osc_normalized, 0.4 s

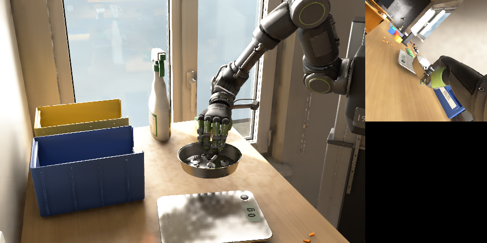R 397 -333 74, 52 11 -85, 82 22 53, 0, tips 17 42 113, 23 57 111, 8 53 114, -11 57 111, -27 63 99. Camera 1200 -2 530, -81 -43 -40, -47 88 0

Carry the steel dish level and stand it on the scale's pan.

[0.460, 0.120, -0.002, -0.033, 0.009, 0.223, 0.99, 0.000, 0.000, 0.000, 0.000, 0.000, 0.000, 0.000, 0.000, 0.000, 0.000, 0.000, 0.000, 0.000, 0.000, 0.000]
